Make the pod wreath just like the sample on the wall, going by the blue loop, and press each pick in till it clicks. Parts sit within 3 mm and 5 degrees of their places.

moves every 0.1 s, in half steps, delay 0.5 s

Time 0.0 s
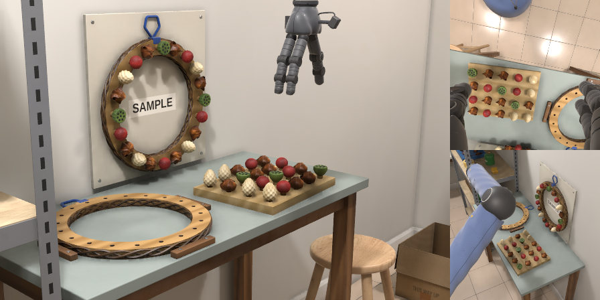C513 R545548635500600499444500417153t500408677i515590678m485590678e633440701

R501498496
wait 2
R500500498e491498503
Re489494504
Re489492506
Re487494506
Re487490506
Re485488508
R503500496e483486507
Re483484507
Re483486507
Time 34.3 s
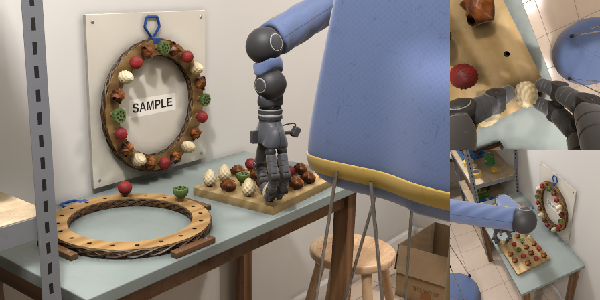C513 R526616636501600497536497407027t500475677i515524678m485523678e595487708

R500482498t500516495i500488497m500488496
R498474498t500516494
R498472498i500488496m500487496
R500468498
R501462496
R493450491
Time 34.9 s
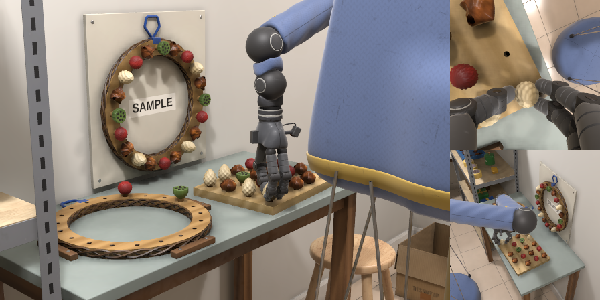C513 R526616636501600497536497407025t500476676i515524678m485523678e595487708

R481442481e483462495
R452450460e439464488
R425466435498500500500e402482478
R405484420e377494470
R398496415e370504463
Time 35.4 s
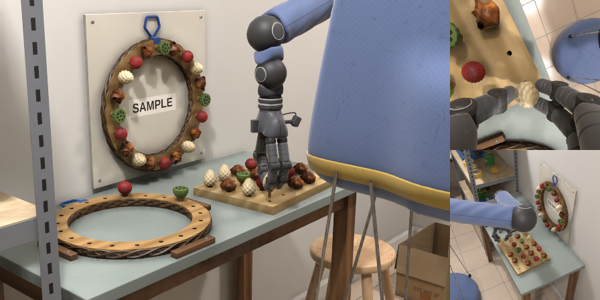C513 R526608636501600497536497407024t500477676i515524678m485523678e597483708

R397498413e371508457
R400498413498500502500e382512451
R411498423e397510449
R426506433e416514456
R448520455
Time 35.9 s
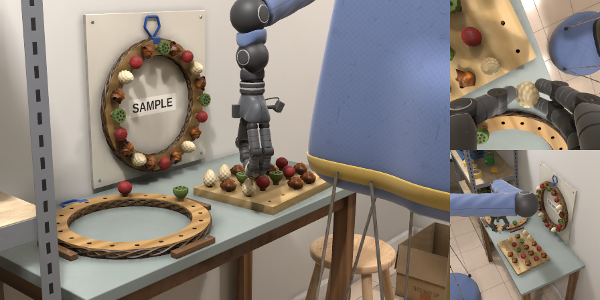C513 R512598624501600496536496407024t500477676i515524678m485523678e577476703

R472534473
R489524490
hold
hold
hold
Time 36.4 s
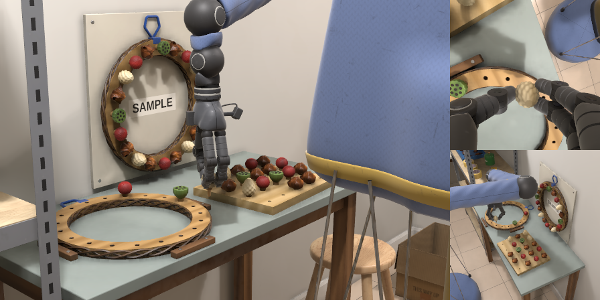C513 R487599604501600496536495407024t500477676i515524678m485523678e545477690

R504512499
R510528500
R510534500
R504528499
R500522498
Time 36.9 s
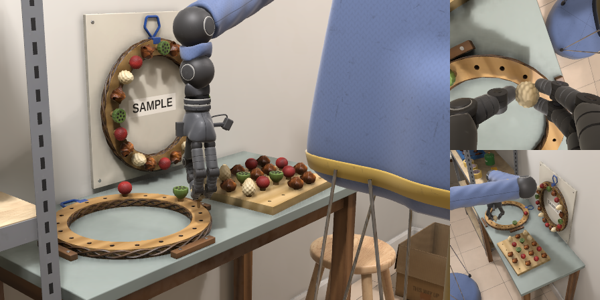C513 R483604601501600495536495407024t500477676i515524678m485523678e540481687

R501516496
R498508498
hold
R500498498
hold
